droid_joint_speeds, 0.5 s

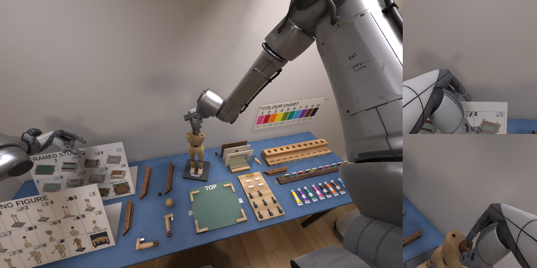R joints 119 41 -147 112 27 -25 132, 669 -111 339, 0 0 -100, 98 19 0, 13, tips 15 30 134, 17 68 136, 7 48 69, -11 46 62. L joints 31 77 -40 110 59 -38 76, 671 377 341, 15 -56 -81, -96 -28 2, 34, tips 13 -16 134, 17 -86 136, 7 -47 80, -11 -43 71. Torso joints 859. Base. Head -13 42. Camera 138 -17 804, 72 -17 -67, -23 -97 0

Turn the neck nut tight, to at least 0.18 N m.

[-0.13, 0.18, 0.13, -0.10, -0.22, 0.27, -0.40, 0.86, -0.001, -0.017, 0.002, -0.002, 0.016, 0.003, 0.000, 0.000, -0.002, 0.000, 0.002, 0.000, 0.00, 0.00, 0.00, 0.00, 0.00, 0.00, 0.00, 0.67, 0.000, 0.000, 0.000, 0.000, 0.000, 0.000, 0.000, 0.000, 0.000, 0.000, 0.000, 0.000, -0.001, 0.000, 0.000, 0.000, 0.00, 0.00]
